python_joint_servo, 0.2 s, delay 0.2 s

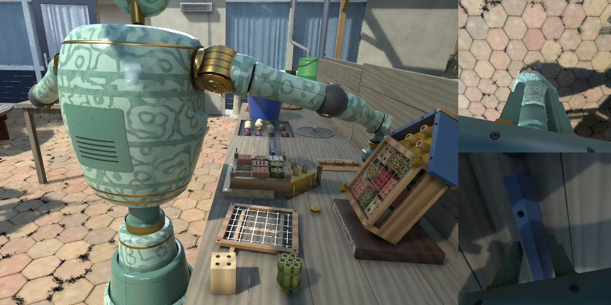R joints 57 68 -72 41 104 -71 158, 400 -722 57, 5 -21 -98, -26 94 -21, 36. L joints 25 63 -24 128 116 -130 -54, 343 330 162, 0 -1 -100, 54 -84 1, 29. Torso joints 384. Base. Camera -720 -554 514, 88 32 -34, 35 -94 1
right.servo_j([1.003, 1.186, -1.261, 0.718, 1.814, -1.236, 2.765])
right.gripper.move(0.036)
left.servo_j([0.436, 1.106, -0.419, 2.240, 2.033, -2.273, -0.950])
left.gripper.move(0.029)
torso.move(0.384)
base.move(0.000, 0.000, 0.000)

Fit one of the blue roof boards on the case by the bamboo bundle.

right.servo_j([1.005, 1.183, -1.260, 0.712, 1.815, -1.237, 2.761])
right.gripper.move(0.000)
left.servo_j([0.436, 1.106, -0.420, 2.240, 2.034, -2.274, -0.949])
